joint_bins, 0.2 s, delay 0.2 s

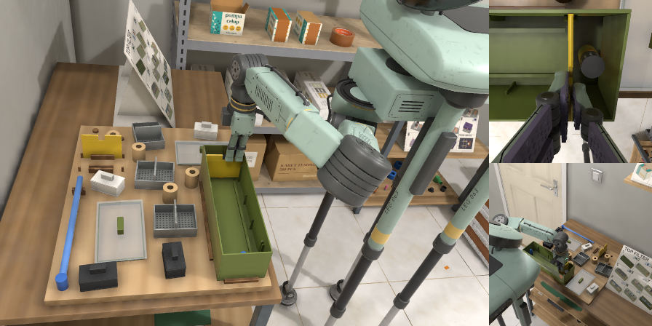R joints -67 109 70 142 -117 -87 -77, 498 -46 121, 0 0 -100, -1 -100 0, 3. Torso joints 605. Base. Camera 730 754 779, -24 -74 -63, -97 18 16

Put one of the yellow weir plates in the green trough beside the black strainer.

128 128 129 129 129 129 128 0 128 128 128 128
